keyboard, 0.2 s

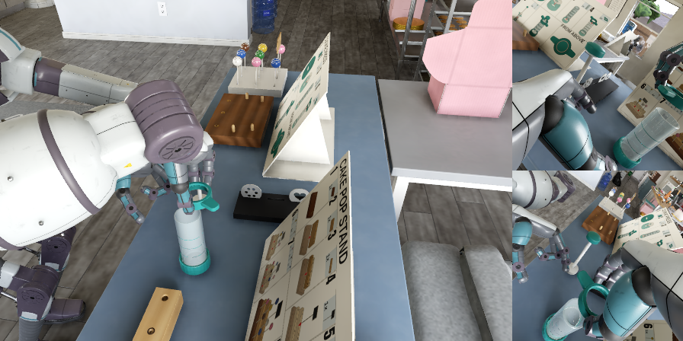R -123 475 559, 0 100 1, 18 -1 98, 52, tips 22 24 153, 33 96 154, 8 96 154. L -223 586 648, 58 47 -67, -76 0 -65, 56, tips 21 -6 153, 21 -110 155, 9 -54 93. Base. Camera 667, -1 61 80, 100 1 0

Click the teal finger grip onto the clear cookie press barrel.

R> f1 s3 x15
